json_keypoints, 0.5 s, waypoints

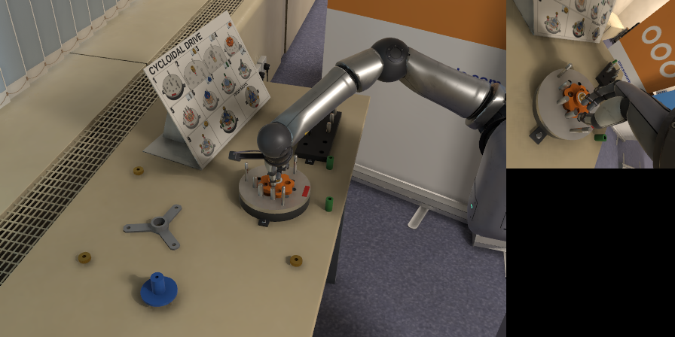R 544 -60 98, 0 0 -100, 9 -100 0, 12, tips 12 27 105, 21 51 106, 5 52 105, -8 36 48. Base. Camera 306 917 903, 22 -76 -61, -96 -28 0
{"arm": {"points": [543.7, -60.2, 217.6, 542.7, -44.4, 97.6, 545.6, -76.5, 97.6], "thumb": [12.0, 26.5, 104.9], "index": [20.6, 51.0, 106.0], "middle": [4.9, 51.7, 105.1], "ring": [-8.3, 35.5, 47.7]}, "base": [0.0, 0.0, 0.000]}

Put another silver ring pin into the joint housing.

{"arm": {"points": [537.9, -158.1, 246.0, 531.6, -137.8, 126.0, 544.1, -178.7, 126.1], "thumb": [12.9, 21.3, 104.0], "index": [19.5, 57.3, 104.8], "middle": [4.9, 57.1, 105.1], "ring": [-8.3, 33.4, 55.0]}, "base": [-0.3, -0.7, 0.000]}
